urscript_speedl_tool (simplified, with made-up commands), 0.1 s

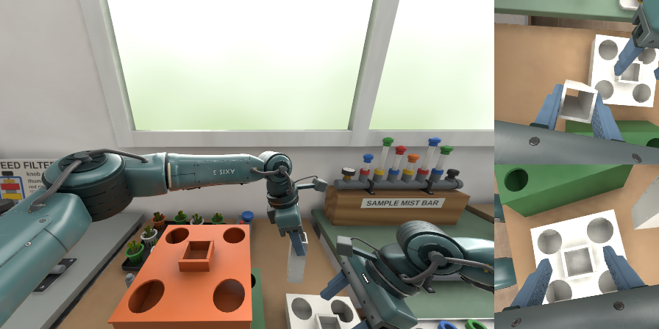R 169 387 212, -50 87 3, 6 -1 100, 68. L 126 325 330, 34 94 -6, -17 0 -98, 35. Base. Head 0 20. Camera 501, 0 34 94, 100 0 0

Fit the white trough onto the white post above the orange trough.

right: speedl(in_tool([0.000, 0.000, 0.000, 0.00, 0.00, 0.00]), a=5)
right: rq_move(96)
left: speedl(in_tool([0.031, 0.082, -0.227, 0.07, 0.01, -0.12]), a=5)
left: rq_move(255)
set_base([0.000, 0.000, 0.00])
set_head([0.00, 0.00])
